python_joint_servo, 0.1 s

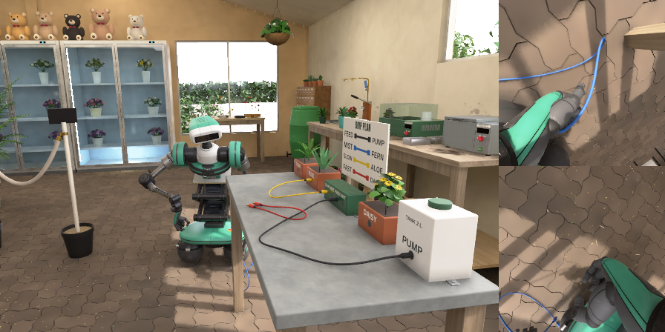R joints 52 54 -60 116 54 -77 143, 426 -123 420, -8 71 -70, -4 -70 -71, 13, tips 17 27 107, 17 67 108, 6 43 75, -10 40 66, -21 39 60. L joints 9 17 -1 66 -97 48 -126, 381 191 230, 35 -92 -16, -7 -19 98, 0, tips 58 -99 79, 22 -55 81, 5 -55 86, -12 -52 87, -30 -53 78. Torso joints 13. Base. Camera 2640 440 1324, -98 -5 -21, -5 100 -2
right.servo_j([0.903, 0.938, -1.043, 2.032, 0.949, -1.336, 2.490])
right.gripper.move(0.013)
right.move_thumb(0.017, 0.027, 0.107)
right.move_index(0.017, 0.067, 0.108)
right.move_middle(0.006, 0.043, 0.075)
right.move_ring(-0.010, 0.040, 0.066)
right.move_little(-0.021, 0.039, 0.060)
left.servo_j([0.160, 0.297, -0.025, 1.151, -1.687, 0.846, -2.191])
left.gripper.move(0.000)
left.move_thumb(0.058, -0.099, 0.079)
left.move_index(0.022, -0.055, 0.081)
left.move_middle(0.005, -0.055, 0.086)
left.move_ring(-0.012, -0.052, 0.087)
left.move_little(-0.030, -0.053, 0.078)
torso.move(0.013)
base.move(0.000, 0.000, 0.000)

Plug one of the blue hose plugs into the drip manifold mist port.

right.move_middle(0.006, 0.044, 0.075)
right.move_ring(-0.010, 0.040, 0.067)
left.servo_j([0.155, 0.306, -0.028, 1.197, -1.672, 0.872, -2.168])
left.move_ring(-0.012, -0.052, 0.086)
